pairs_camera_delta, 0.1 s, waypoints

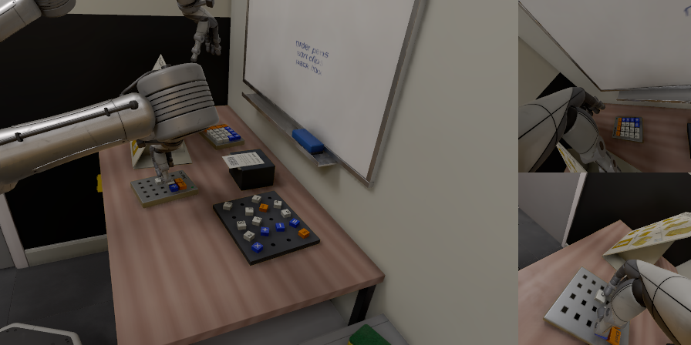R -283 18 1046, -3 90 44, -50 -40 77, 13, tips 16 30 122, 18 71 124, 7 47 79, -10 43 71. L -161 -364 1101, -8 85 51, -38 45 -81, 104, tips 9 10 133, 25 -112 135, 6 -113 135, -11 -113 131. Base. Camera 1379, 8 -86 -51

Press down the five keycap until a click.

R: position x=+2 y=+6 z=+1 rotation rx=-1.4 ry=+0.4 rz=-0.8 thumb thumb_x=+0 thumb_y=+0 thumb_z=+0 index index_x=+0 index_y=+0 index_z=+0 middle middle_x=+0 middle_y=+0 middle_z=+1 ring ring_x=+0 ring_y=+0 ring_z=+0 | L: position x=+1 y=+0 z=+0 rotation rx=+0.0 ry=+0.0 rz=+0.0 | base forward=+0 left=+0 turn_left=+0.0
